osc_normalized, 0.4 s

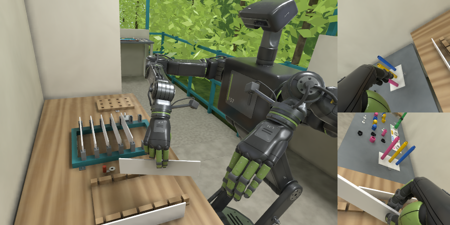R 458 116 1000, 0 1 -100, 42 91 1, 0, tips 15 38 124, 24 53 125, 7 54 125, -10 42 56, -22 42 51. L 349 339 1105, 0 0 -100, -97 -25 0, 96, tips 15 12 123, 21 -106 124, 4 -106 125, -13 -107 122, -28 -104 102. Base. Camera 666 615 1434, -36 -83 -43, -93 37 7

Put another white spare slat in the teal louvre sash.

[-0.037, -0.614, -0.004, -0.007, 0.008, -0.452, 1.00, 0.000, 0.000, 0.000, 0.000, 0.000, 0.000, 0.000, 0.000, 0.000, 0.000, 0.000, 0.000, 0.000, 0.000, 0.000, 0.001, -0.002, 0.000, 0.000, 0.000, 0.000, -1.00, 0.000, 0.000, 0.000, 0.000, 0.000, 0.000, 0.000, 0.000, 0.000, 0.000, 0.000, 0.000, 0.000, 0.000, 0.000, 0.000, 0.000, 0.000]
